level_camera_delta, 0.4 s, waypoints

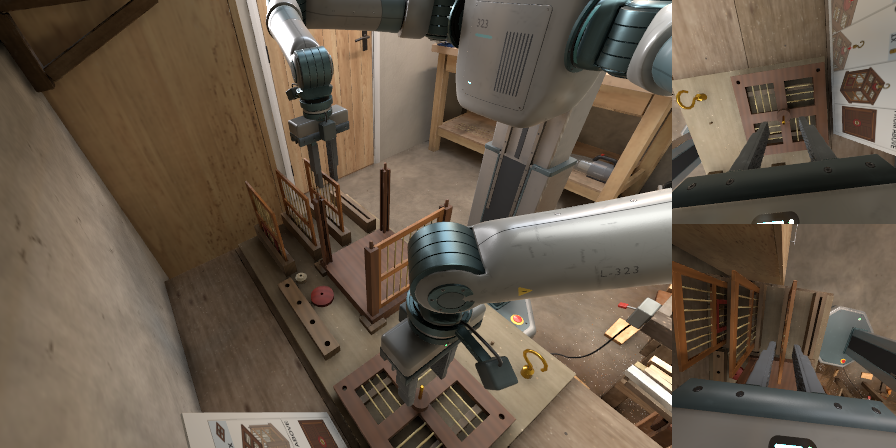R -64 428 672, 0 100 0, 84 0 55, 32. L 85 501 205, 0 100 -1, -84 0 -55, 56. Base. Camera 623, -6 65 76, 100 9 0

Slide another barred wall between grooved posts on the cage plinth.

R500594501500500500500 L500500500 B500500500
